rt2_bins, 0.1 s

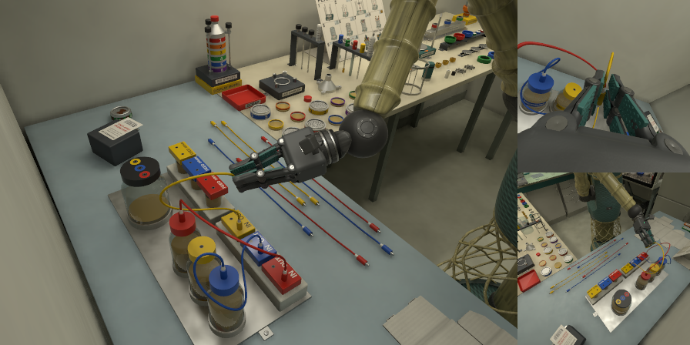R 888 77 289, 96 8 -28, 19 -91 37, 11. Camera 929 621 737, -10 -77 -63, -99 12 1

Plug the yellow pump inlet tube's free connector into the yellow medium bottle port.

0 139 134 123 144 121 140 254
